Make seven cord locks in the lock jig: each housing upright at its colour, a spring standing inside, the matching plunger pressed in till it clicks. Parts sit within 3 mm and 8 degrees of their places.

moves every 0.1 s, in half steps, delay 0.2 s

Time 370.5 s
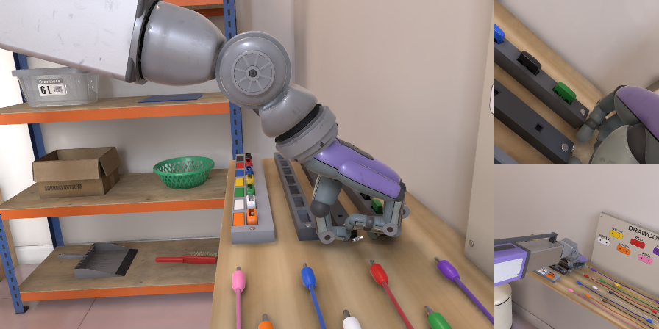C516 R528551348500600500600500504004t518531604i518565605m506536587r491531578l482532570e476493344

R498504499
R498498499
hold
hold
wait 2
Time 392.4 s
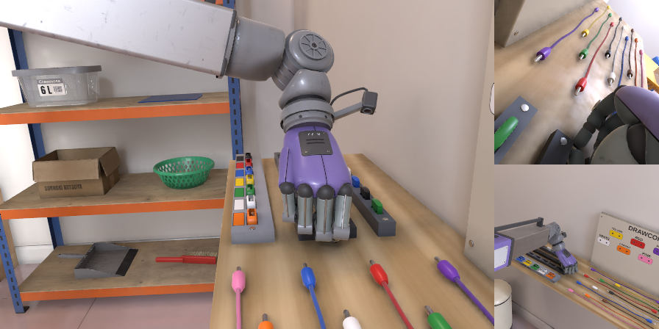C516 R519552351499600500500500400000t518539604i519557603m506537587r491531579l482532570e492494374

Rt500501500
R498500499t500502500i500500501
Rt500499499i500499500r500500499
R498502499t500500499i500498499m500499497r500499497l501500498
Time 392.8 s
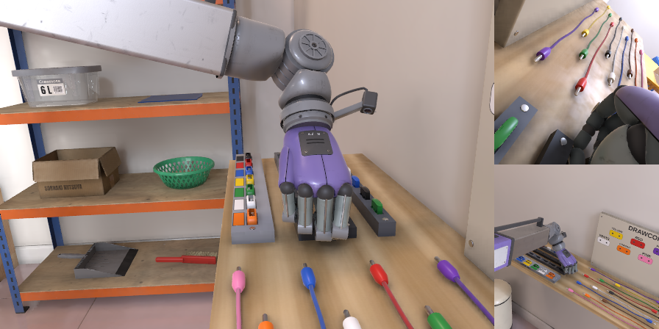C516 R519552351499600500500500400000t518540604i520554602m506537587r491531579l482532570e492494374

Rm500498496r500499496l501499497
R498500499t500501499m500498496r500499496l501499496
Rm500498496r500499496
Rm500499496r500499496l501500497
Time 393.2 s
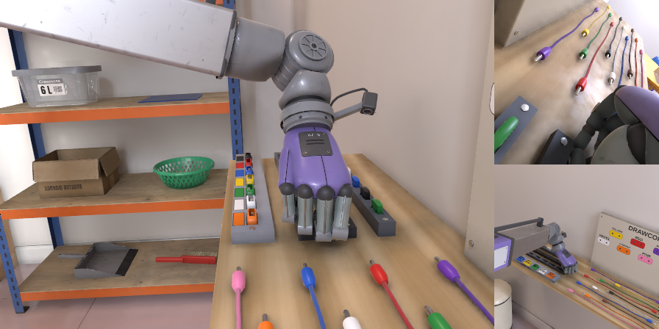C516 R519552351500600500500500400000t517540603i520553602m507535584r492530576l482531567e492495374

Rm500499496r500499496
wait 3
R499500497
hold
hold
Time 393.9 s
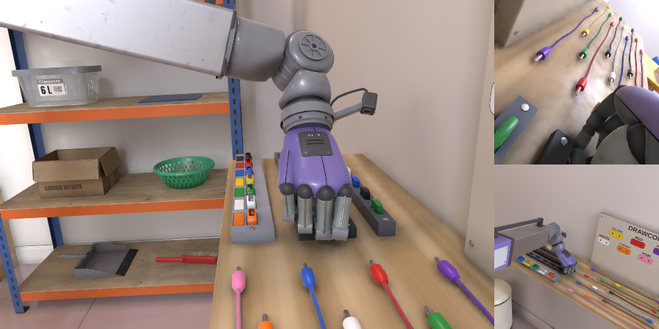C516 R519552351500600500500500400000t517540603i520553602m507534579r492529572l483531564e492495374

R498492499
R498484499
R498478499
R496476498
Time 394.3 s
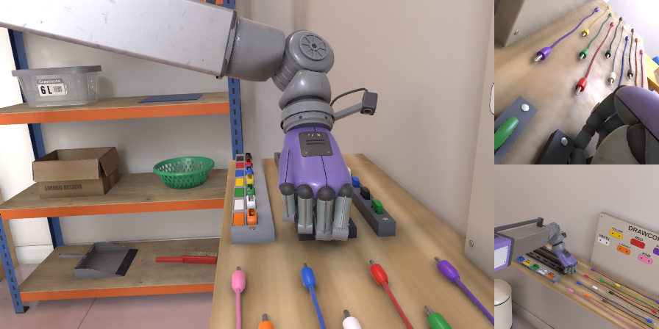C516 R519552351500600500500500400000t517540603i520553602m507534579r492529572l483531564e492494374

R498474499
R498470499
R498466499
R496464498
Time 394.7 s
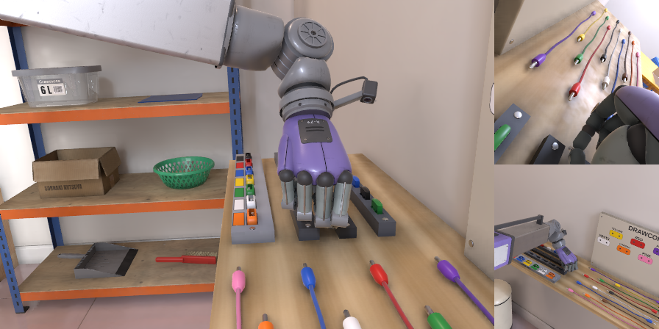C516 R519547351499600500500500400000t517540603i520553602m507534579r492529572l483531564e492491374

R499474497
hold
R498498499
hold
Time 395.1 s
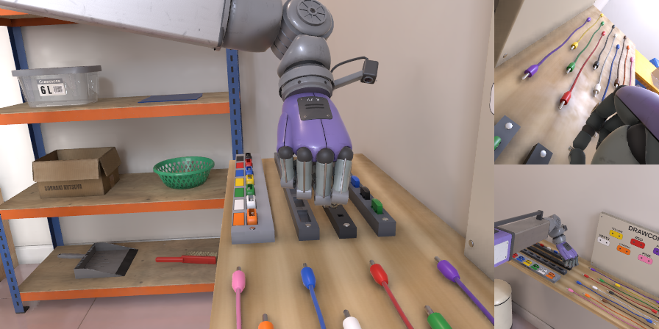C516 R519542351500600500500500400000t517540603i520553602m507534579r492529572l483531564e491486374

Rt501502500i501498499r500500498
hold
R498496499
R498482499t500502499i500498499
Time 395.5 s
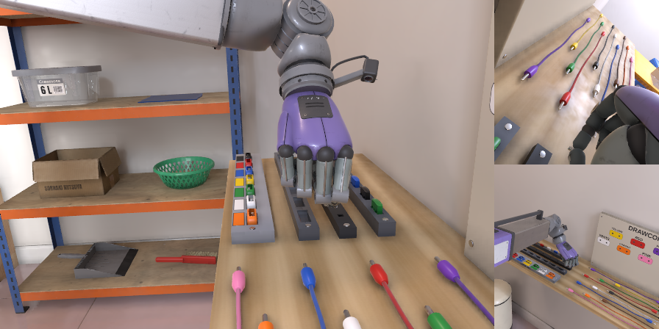C516 R519542351499600500500500400000t518540604i520553602m507534579r492529572l483531564e491486374

R496470498498498499500
R495472497492488503500
R491484500483478507500
R488494501478470511500
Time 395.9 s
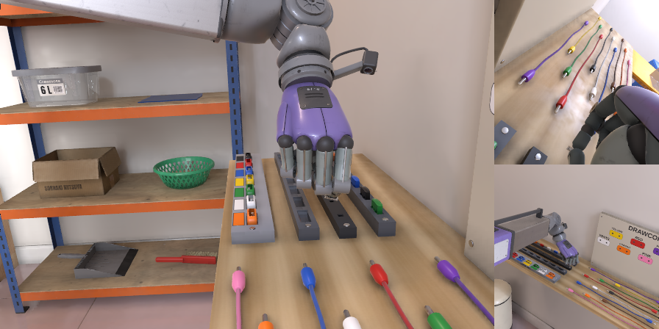C516 R519538351500600499501499400000t518540604i520553602m507534579r492529571l483531564e491483374

R487498500476468512500
R487498500476468512500
R487498500477470510500
R487496500477470510500
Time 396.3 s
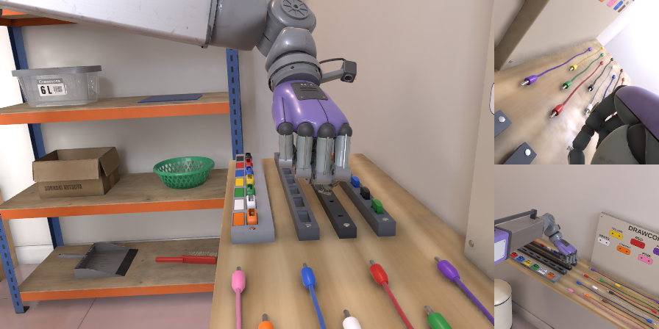C516 R517537350494599484521486403000t518540604i520553602m507534579r492529571l483531564e487485378

R487496500477468510500
R487496500477468510500
R487498500477470510500
R487498500475470509500
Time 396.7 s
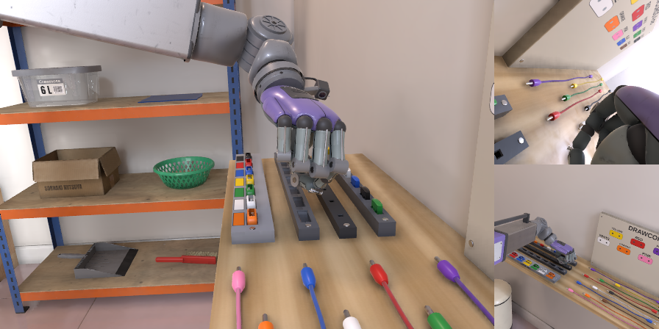C516 R515537350492594467542473414000t518540604i520553602m507534579r492529571l483531564e481489383

R487498502475468509500
R487496502477468510500
R488496501477470510500
R488498501477470510500
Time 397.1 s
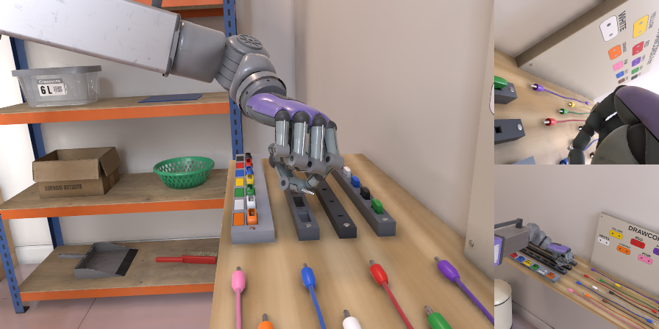C516 R513536350495586450561463430000t518540604i520553602m507534579r492529571l483531564e473494385

R488498501477468510500
R488498501477468510500
R488498501477468510500
R488498501477470510500
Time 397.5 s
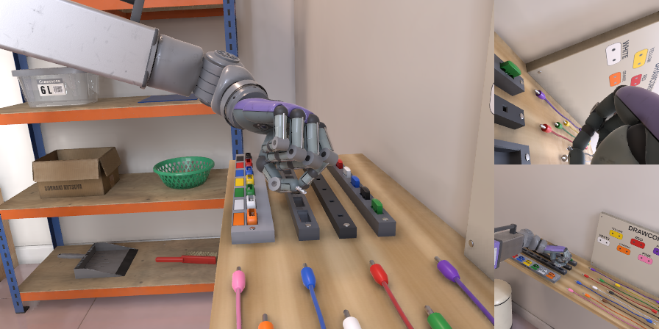C516 R511535350501577436577459451000t518540604i520553602m507534579r492529571l483531564e465497386

R488498501477470510500
R487498502477470510500
R487498502478468511500
R488498501478468511500
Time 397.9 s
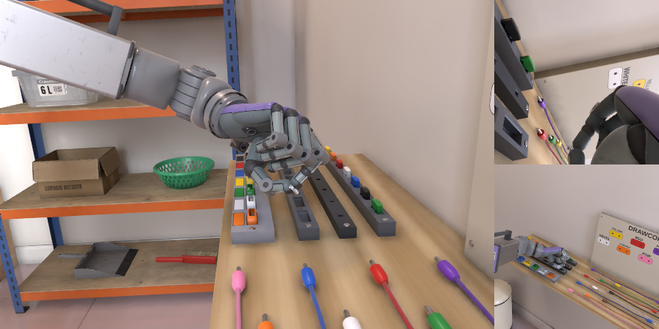C516 R509535350510566425588459476000t518540604i520553602m507534579r492529571l483531564e457501385

R487500500476468512500
R488498501477470510500
R487498502477470510500
R488498501477470510500
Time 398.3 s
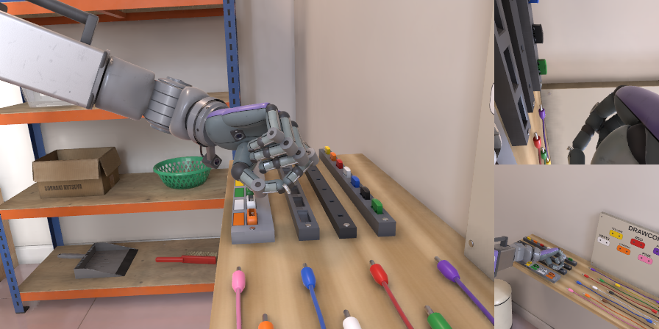C516 R508535350522554419593464502000t518540604i520553602m507534579r492529571l483531564e449503381

R488498501477468510500
R488500501477468510500
R487500502478468511500
R487500502478468511500
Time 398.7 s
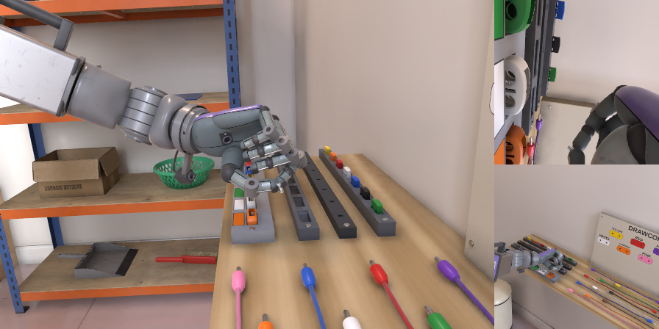C516 R506534351536543417593473527000t518540604i520553602m507534579r492529571l483531564e441505377

R488498501477468510500
R488498501477470510500
R488498501477470510500
R487500502476468512500
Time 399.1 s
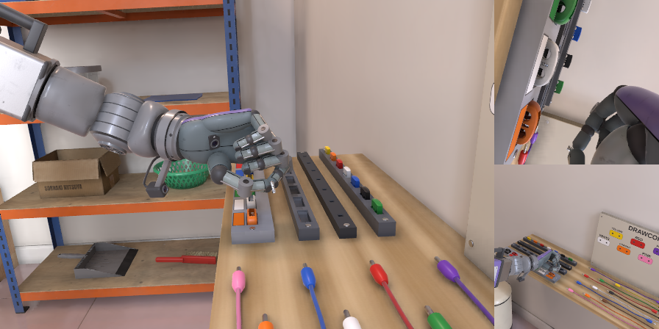C516 R504534352551532420586486550000t518540604i520553602m507534579r492529571l483531564e435505371

R487502502478470511500
R491514500487480507500
R496524498
R499532497
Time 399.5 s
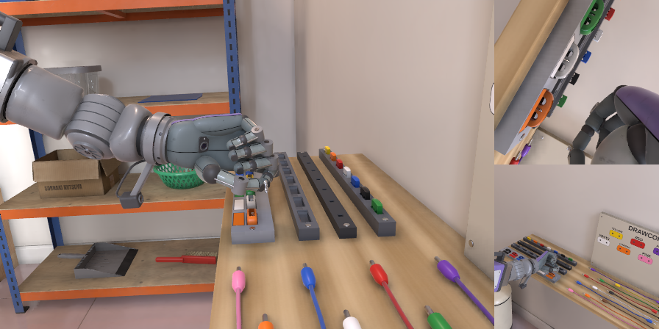C516 R503534353564525428574502567000t518540604i520553602m507534579r492529571l483531564e430505366

R499530497
R499522497
hold
hold
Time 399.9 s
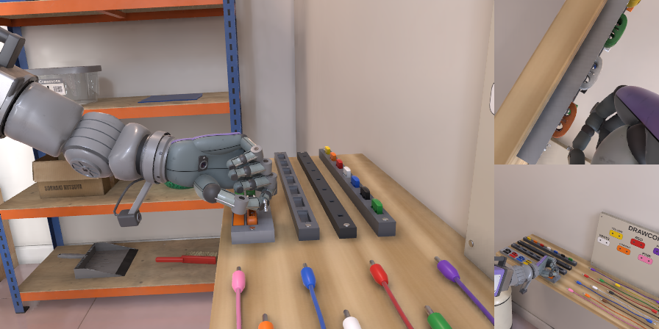C516 R503540353566524429573502568000t518540604i520553602m507534579r492529571l483531564e429509364

hold
R498498499
R498502499
R498508499
R498510499
R498510499
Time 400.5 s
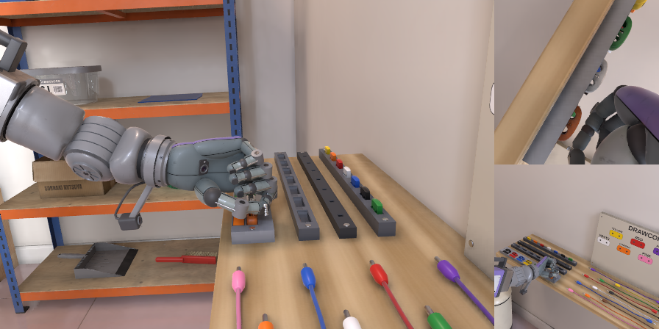C516 R503541353566525429573502568000t518540604i520553602m507534579r492529571l483531564e430510364

R499508497
R499506497
R499504497
hold
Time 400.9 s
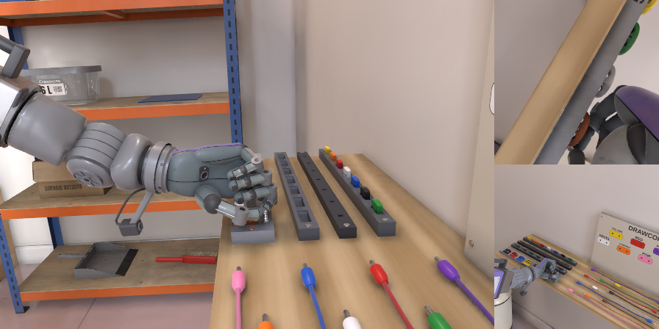C516 R503543353566525429573502568000t518540604i520553602m507534579r492529571l483531564e430512365

hold
hold
Rt500501499i500499499r500500499
Rt500499500i500501500r500500501
Rr499500500
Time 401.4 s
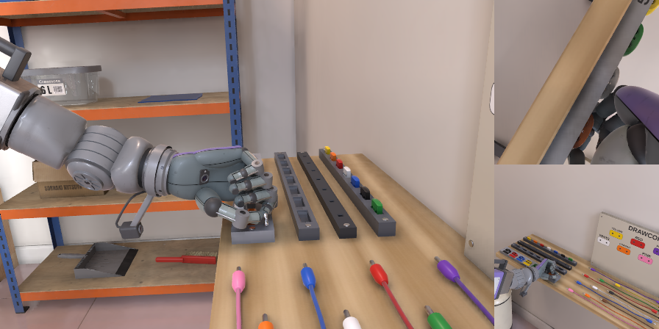C516 R503544353566525429573502568000t518540604i520553602m507534579r492529571l483531564e430513364

Rt500499500r500500499
Rt500498500i500501500r500500499
Rt500497501i500502501
Rt500494500i499507502m500500501r500500501l500500501
